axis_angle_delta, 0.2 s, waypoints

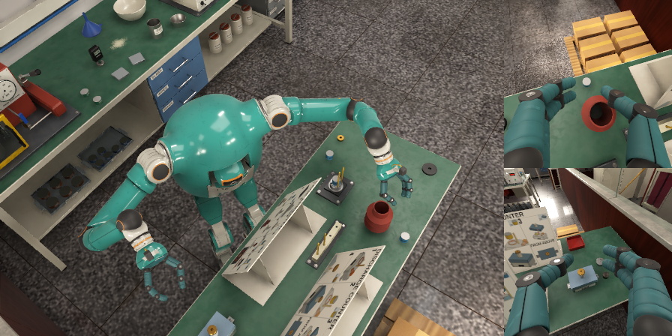R 519 -344 337, 89 13 -44, 15 -99 1, 42, tips 0 -30 145, 12 30 147, -12 29 146. L 539 462 213, 65 9 -76, 11 -99 -2, 36, tips 0 28 146, 12 -26 146, -12 -25 147. Base. Camera 1038 -243 1531, -54 20 -82, 45 89 -8

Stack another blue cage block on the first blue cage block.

right position: 0.0 0.0 0.0; gripper: 4.2; thumb: 0.0 -0.1 0.0; index: 0.0 0.0 0.0; middle: 0.0 0.0 0.0
left position: 1.4 0.6 -3.1; rotation: -0.13 0.98 -0.17 8.6; gripper: 5.8; thumb: 0.0 1.0 0.0; index: 0.0 -1.1 0.0; middle: 0.0 -1.2 0.0
base: 0.0 0.0 0.0
